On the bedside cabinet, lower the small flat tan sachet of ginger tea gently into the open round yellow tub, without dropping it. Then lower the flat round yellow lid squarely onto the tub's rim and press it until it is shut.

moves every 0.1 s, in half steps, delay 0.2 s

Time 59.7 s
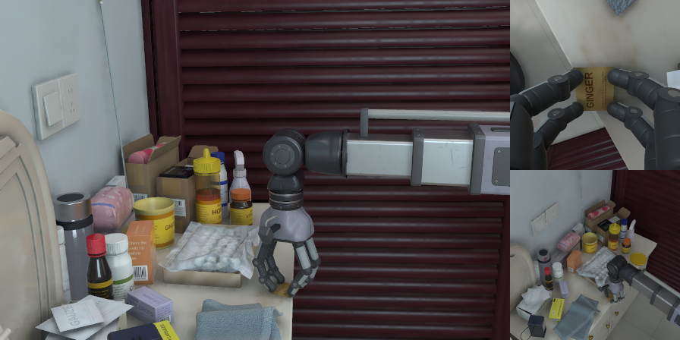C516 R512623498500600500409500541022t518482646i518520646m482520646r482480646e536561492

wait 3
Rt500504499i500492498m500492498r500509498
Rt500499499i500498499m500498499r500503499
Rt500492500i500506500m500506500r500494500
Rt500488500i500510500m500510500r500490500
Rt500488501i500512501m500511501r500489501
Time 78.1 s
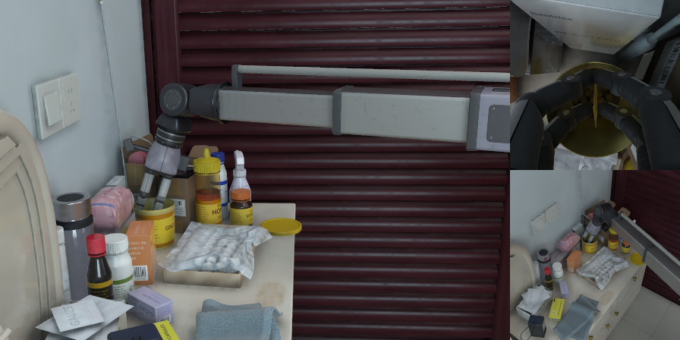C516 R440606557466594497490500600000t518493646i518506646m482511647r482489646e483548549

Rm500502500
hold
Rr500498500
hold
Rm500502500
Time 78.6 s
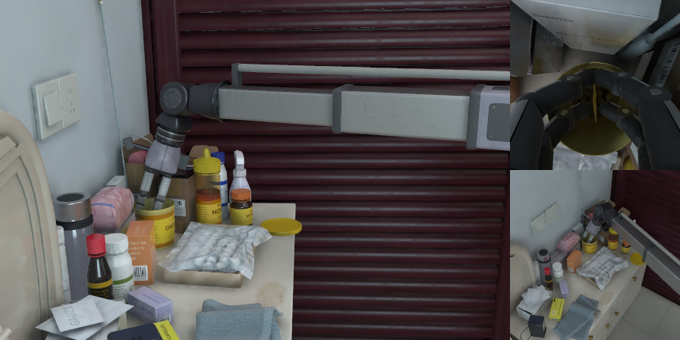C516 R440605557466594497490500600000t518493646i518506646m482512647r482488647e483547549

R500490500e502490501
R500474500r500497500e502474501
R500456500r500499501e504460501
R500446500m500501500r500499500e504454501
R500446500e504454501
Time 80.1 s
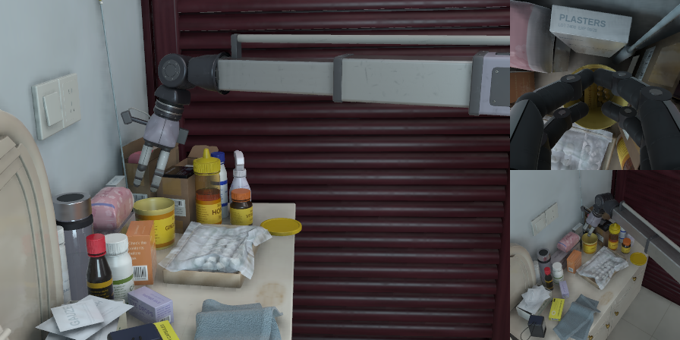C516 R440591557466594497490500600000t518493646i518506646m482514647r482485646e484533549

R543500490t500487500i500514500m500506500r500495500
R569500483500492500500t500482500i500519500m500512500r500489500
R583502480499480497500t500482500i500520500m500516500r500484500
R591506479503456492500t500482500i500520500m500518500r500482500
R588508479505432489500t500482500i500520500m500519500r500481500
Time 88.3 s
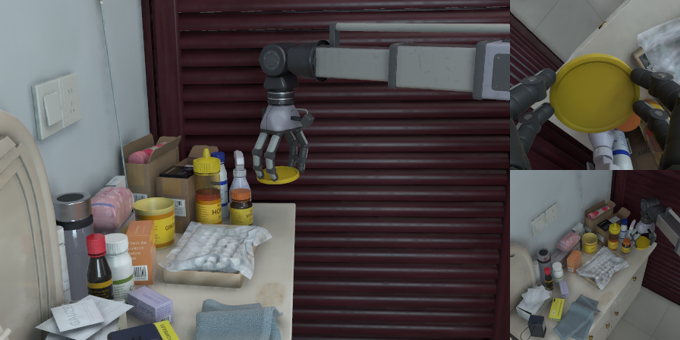C516 R513591575500600500429500430069t519456647i518541647m482547647r482449646e533529561

R500528500e501528498
R500544500e501538498
R500556500e501546498
R500560500i501465491m501460491r501546491e501548498
R500558500i501465491m501460491r501546491e501546498
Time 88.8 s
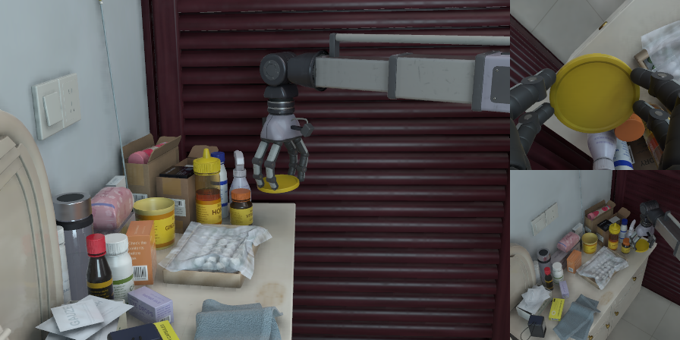C516 R513599575500600500429500430069t519456647i518541647m482547647r482449646e533537561

R500558500i501465491m501460491r501546491e500544500
R500558500i501465491m501460491r501546491e500546500
R500558500i501465491m501460491r501546491e500544500
R500558500i501465491m501460491r501546491e500544500
R500558500i501465491m501460491r501546491e500546500
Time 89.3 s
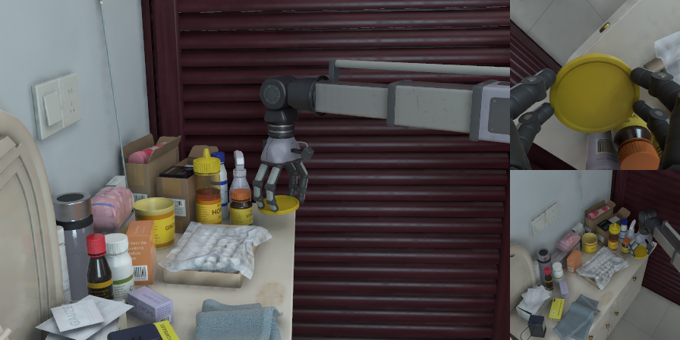C516 R513611575500600500429500430069t519456647i518541647m482547647r482449646e533550561

R500550500i502465491m502460491r502546491e500546500
R500534500i502465491m502460491r502546491e500534500
R500516500i502465491m502460491r502546491
Ri502465491m502460491r502546491
Ri502465491m502460491r502546491
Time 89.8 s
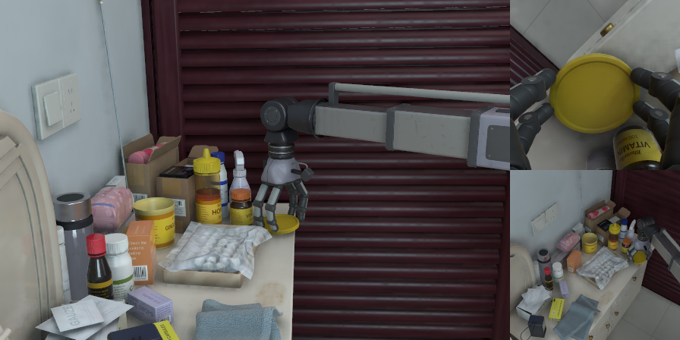C516 R513621575500600500429500430069t519456647i518541647m482547647r482449646e533559561

Ri502465491m502460491r502546491
Ri502465491m502460491r502546491
Rt499511499i501477496m501473496r501531497
Rt500503500i500494500m500494500r500507501
Rt500499500i500501500m500501500r500499500
Rt500498500i500501500m500501500r500498500
Rt500498500i500502500m500502500r500498500
Rt500497500i500503500m500503500r500497500
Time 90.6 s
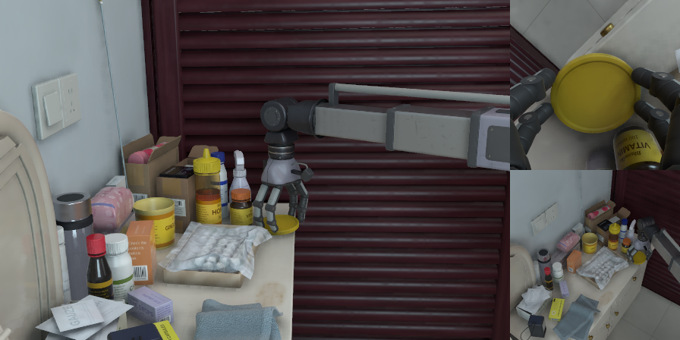C516 R513621575500600500429500430072t519455647i518543647m482549647r482447647e533559561

Rt500492500i500510500m500507500r500494500
Rt499489500i500514500m500510500r500491500
Rm500507500r500494500
Rt499495499m500503499r500498500
Rr500502500
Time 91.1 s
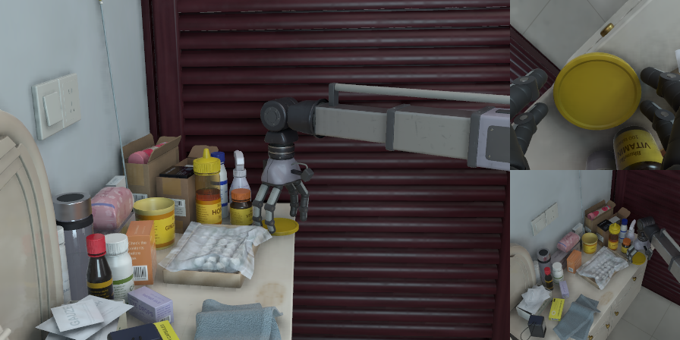C516 R513621575500600500429500430097t519444647i518556647m482558647r482439647e533559561

Rr500503500
Rt500499500
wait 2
R493500503
R489500505
R491500503
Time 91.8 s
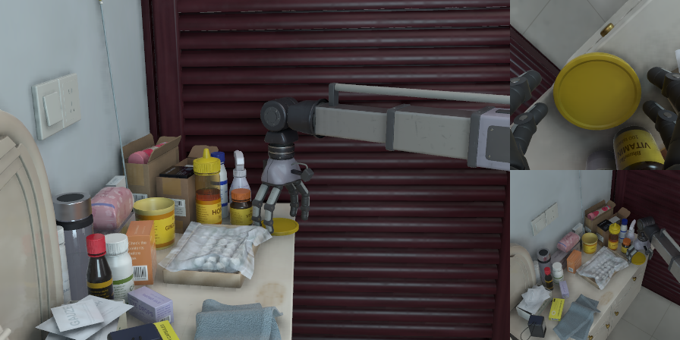C516 R513621576500600500429500430100t518442647i518557647m482558647r482442647e533559561

hold
hold
hold
hold
R500506500e500506500
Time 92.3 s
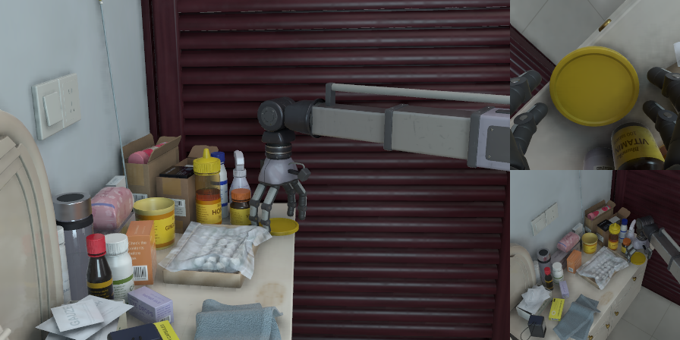C516 R511621576500600500429500430100t518442647i518557647m482558647r482442647e532559562

R500514500e500514500
R500518500e500518500
Ri500501499
hold
hold
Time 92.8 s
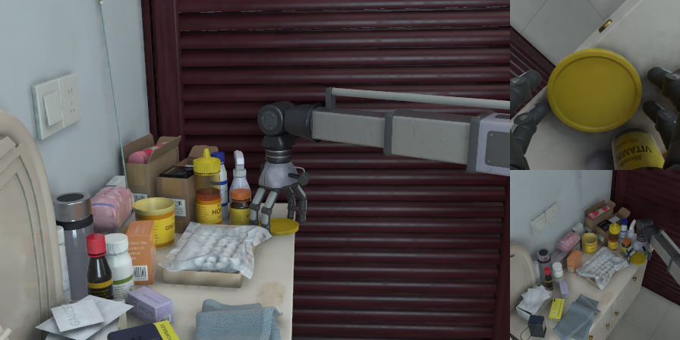C516 R512623576500600500429500430100t518442647i518557647m482558647r482441646e532562562

Ri500501500
R500500500500500500500
Rr500501500
hold
Rt500505500i500494500m500494500r500506500
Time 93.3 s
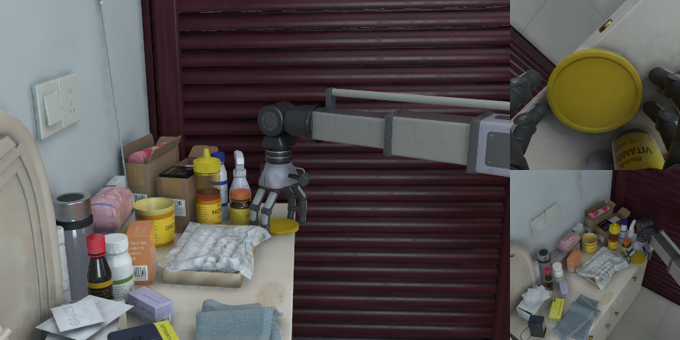C516 R512623576500600500429500430101t518442647i518558646m482558646r482442646e532562561

Rt500511500i500489500m500489500r500511500
Rt500511500i500487500m500487500r500513500
Rt500508500i500487501m500487501r500513501
Rt500498500i500494501m500492501r500508501
Rt500509500i500478499m500475499r500524499
Rt500522499i500463495m500459494r500540495
Rt500527497i500458492m500454491r500547492
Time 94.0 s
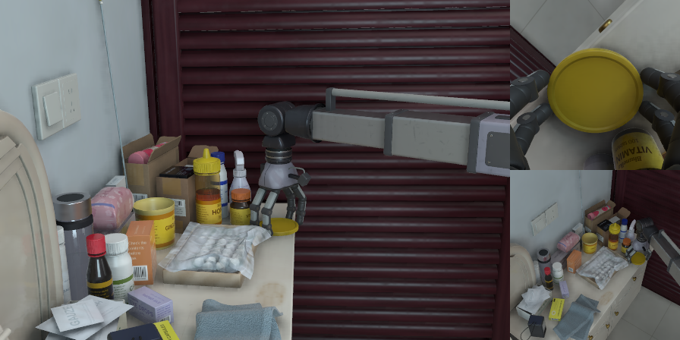C516 R511623576500600500429500430082t518450647i518548646m482551646r482447646e532562561

Ri500460492
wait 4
R499494502e500494500
R499482502e500482500
R500466500e500466500
R501452498e501458498
R500442500e500452500
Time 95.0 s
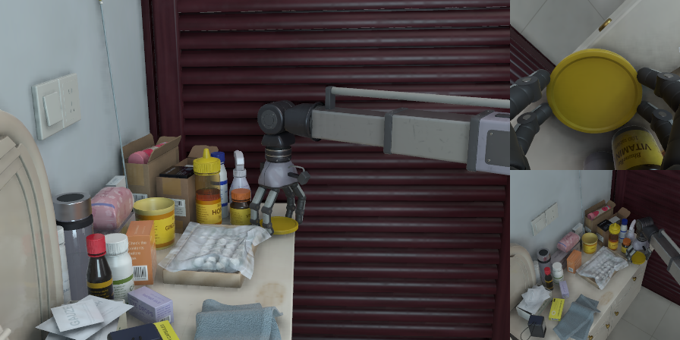C516 R511621576500600500429500430080t519451647i518547646m482550646r482447646e532558562

R500438500e500454500
R500440500e500454500
R500442500e500454500
R500442500e500454500
R500440500e500454500
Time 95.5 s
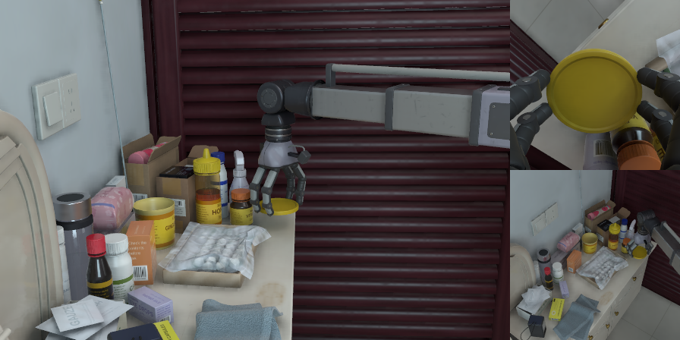C516 R511607576500600500429500430080t519451647i518547646m482550646r482447646e532546561

R500442500e500456500
R500440500e500454500
R500446500e500456500
R500454500e500456500
R500470500e500470500
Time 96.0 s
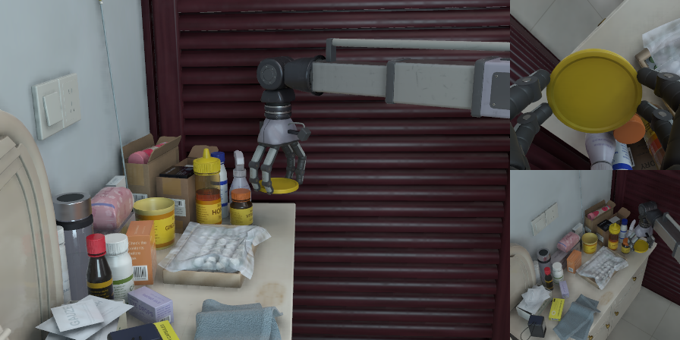C516 R511595576500600500429500430080t519451647i518547646m482550646r482447646e532533561

hold
hold
R489502476
R475500450
R459500425
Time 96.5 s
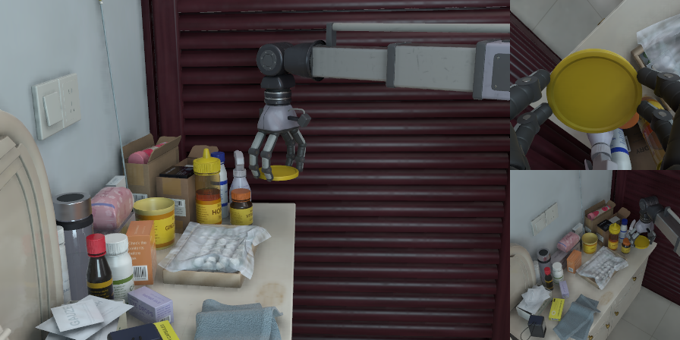C516 R511591574500600500429500430080t519451647i518547646m482550646r482447646e531529560

R444500410
R433500405
R425500414
R408500439
R395500466
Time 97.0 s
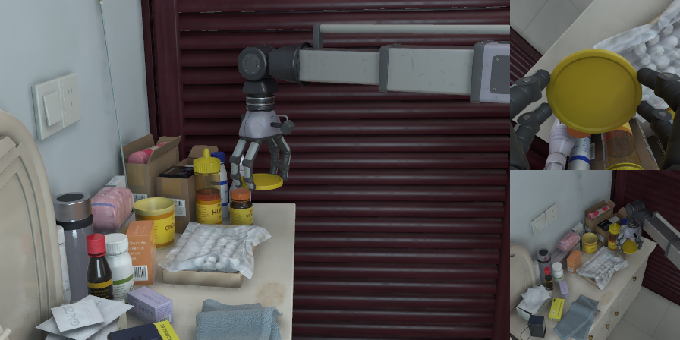C516 R496591553500600500429500430080t519451647i518547646m482550646r482447646e518529541

R384500490
R386500509
R385500522
R387500526
R397500525
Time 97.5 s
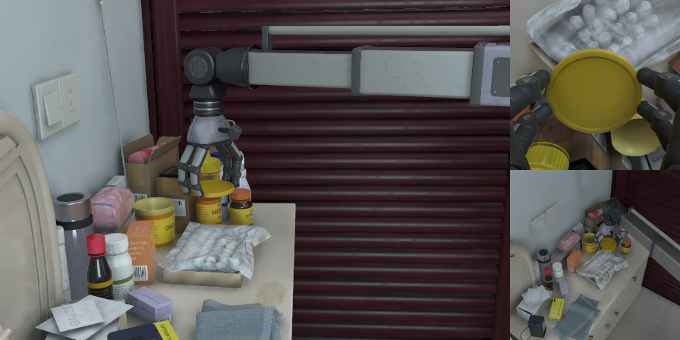C516 R470591550500600500429500430080t519451647i518547646m482550646r482447646e489529541

R410500524
R429500520
R450500515
R474500507
R492500502
